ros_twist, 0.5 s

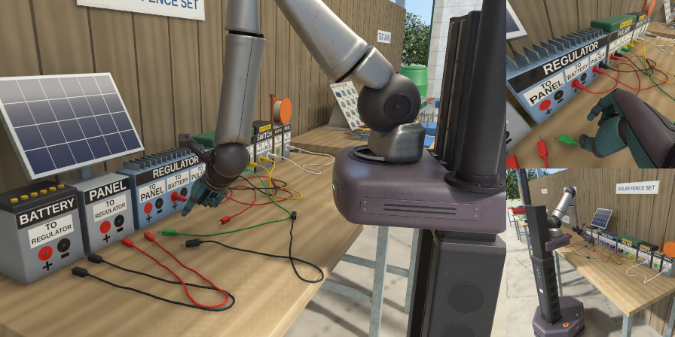R 498 -55 69, 58 1 -81, 2 -100 0, 15, tips 15 26 124, 15 68 125, 7 44 74, -10 41 66, -21 39 59. Base. Camera 174 799 425, 18 -94 -27, -98 -19 0

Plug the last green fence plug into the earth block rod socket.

twist: {linear: {x: 0.004, y: 0.016, z: -0.007}, angular: {x: 0.00, y: 0.00, z: 0.01}}
gripper: {position: 0.015}
thumb: {thumb_x: 0.000, thumb_y: 0.000, thumb_z: 0.000}
index: {index_x: 0.000, index_y: 0.000, index_z: 0.000}
middle: {middle_x: 0.000, middle_y: 0.000, middle_z: 0.000}
ring: {ring_x: 0.000, ring_y: 0.000, ring_z: 0.000}
little: {little_x: 0.000, little_y: 0.000, little_z: 0.000}
cmd_vel: {linear: {x: 0.000, y: 0.000}, angular: {z: 0.000}}
